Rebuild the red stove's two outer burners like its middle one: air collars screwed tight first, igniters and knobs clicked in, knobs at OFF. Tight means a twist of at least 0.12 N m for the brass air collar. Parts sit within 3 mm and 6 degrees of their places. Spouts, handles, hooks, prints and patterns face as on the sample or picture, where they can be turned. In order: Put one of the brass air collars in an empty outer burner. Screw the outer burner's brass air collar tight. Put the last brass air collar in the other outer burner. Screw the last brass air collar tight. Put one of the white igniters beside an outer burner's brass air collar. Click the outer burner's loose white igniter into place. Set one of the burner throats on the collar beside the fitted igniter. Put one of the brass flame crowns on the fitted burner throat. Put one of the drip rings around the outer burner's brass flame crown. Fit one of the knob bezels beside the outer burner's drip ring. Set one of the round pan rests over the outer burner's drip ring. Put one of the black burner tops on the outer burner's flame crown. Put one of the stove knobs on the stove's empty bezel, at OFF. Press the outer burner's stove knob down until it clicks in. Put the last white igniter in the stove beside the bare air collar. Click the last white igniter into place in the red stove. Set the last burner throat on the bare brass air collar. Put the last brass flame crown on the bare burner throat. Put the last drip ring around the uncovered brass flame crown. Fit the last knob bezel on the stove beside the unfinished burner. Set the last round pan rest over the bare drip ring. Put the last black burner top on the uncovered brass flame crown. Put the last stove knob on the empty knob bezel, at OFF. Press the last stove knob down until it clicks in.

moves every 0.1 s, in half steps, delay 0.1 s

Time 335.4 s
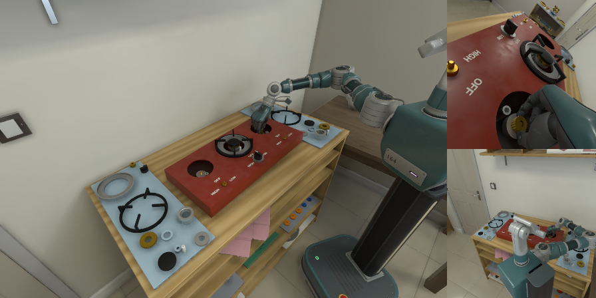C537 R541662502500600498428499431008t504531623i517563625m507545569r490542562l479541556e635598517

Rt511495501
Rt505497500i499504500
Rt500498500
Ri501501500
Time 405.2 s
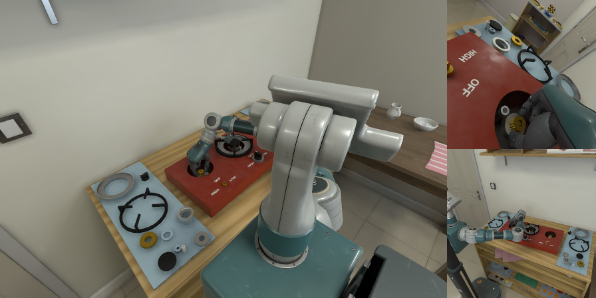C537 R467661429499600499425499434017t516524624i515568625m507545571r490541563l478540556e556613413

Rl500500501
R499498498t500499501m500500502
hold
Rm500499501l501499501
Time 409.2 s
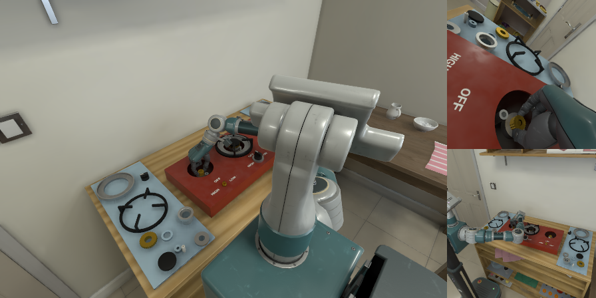C537 R467661429499600499413498450008t513531624i516564625m507545562r490543556l478541551e561613412

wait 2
E503500
E519500
Rt513544476i508460477 E545501
E576502
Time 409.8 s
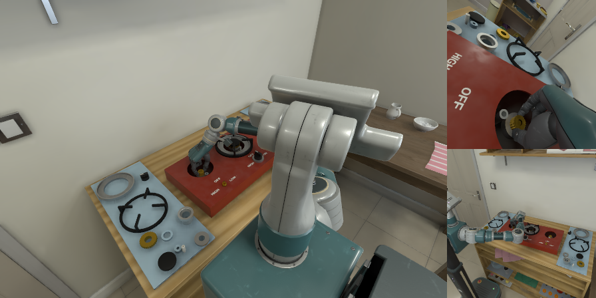C537 R467661429499600499414498449008t513531624i516564625m507545562r490543556l478541551e561613412

E607503
E632504
E649505
E656505
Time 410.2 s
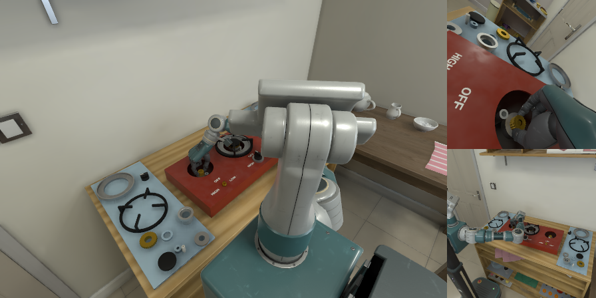C537 R467661429499600499414498449008t513531624i516564625m507545562r490543556l478541551e561613412

E655504
E643504
Rt514544476 E623503
E596503
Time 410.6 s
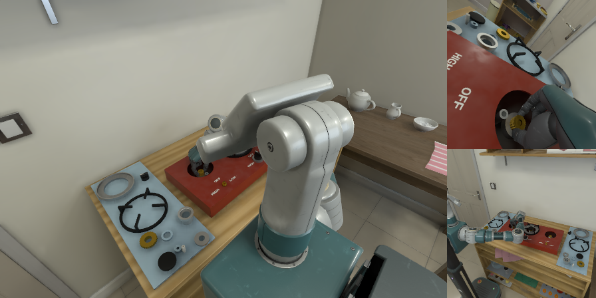C537 R467661429499600499414498449008t513531624i516564625m507545562r490543556l478541551e561613412

E562502
hold
hold
hold
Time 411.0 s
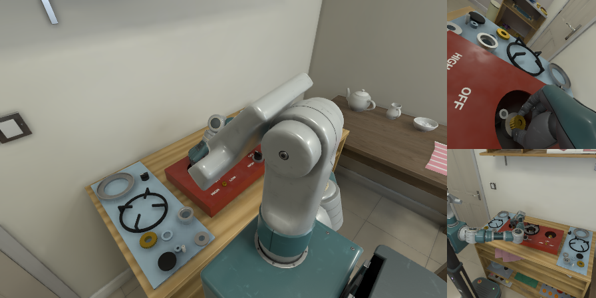C537 R467661429499600499414498449009t514531624i516564625m507545562r490543556l478541551e561613412

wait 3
Rt515543478i508461479
Rt508522493i503480493
Rt499500500i500500501
Rt499499500i500501500
R500500497t500499500i500501500
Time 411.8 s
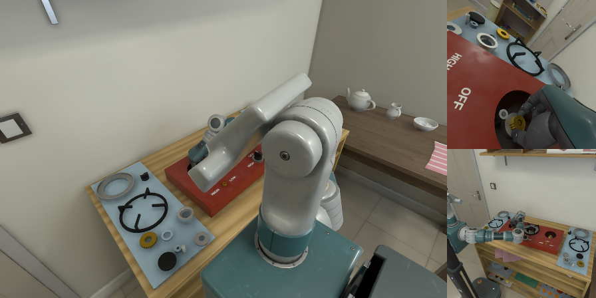C537 R467661429499600499414498449011t513529624i516565626m507545562r490543556l478541551e561613412

Rt501499499i500501499
Rt501497499i500503499
Rt502492500i499507500m500499505r500498503l501498502
Rt502494500i499508500m500498507r500498506l500498505
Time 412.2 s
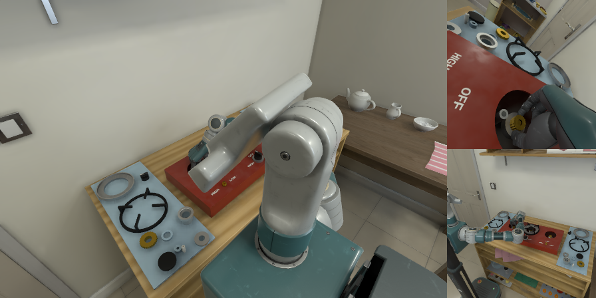C537 R467661429499600499414498450015t513526624i516568625m507545563r490543556l478541551e561613412

Rt501497500i499503500m500498508r500499505l501498505
Ri499499500m499500506r500500503l500499503
R500490497m499501505r500500502l500500502
R500480497i500498500r500500502l500500502
